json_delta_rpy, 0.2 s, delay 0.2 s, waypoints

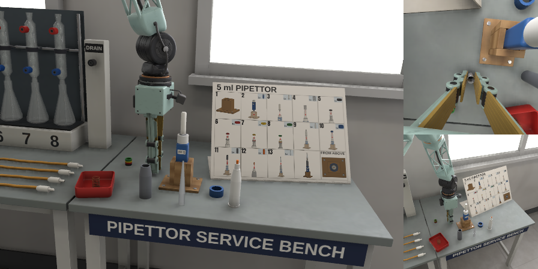R 591 532 31, 0 0 -100, -5 -100 0, 18. Base. Camera 834 -448 430, -10 95 -29, 99 12 5

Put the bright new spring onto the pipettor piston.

{"arm": {"position": {"x": 1.6, "y": -0.9, "z": 66.9}, "rotation": {"roll": -0.3, "pitch": -0.1, "yaw": -5.8}, "grip": 0.09}, "base": {"forward": 0.5, "left": 0.0, "turn_left": 0.0}}
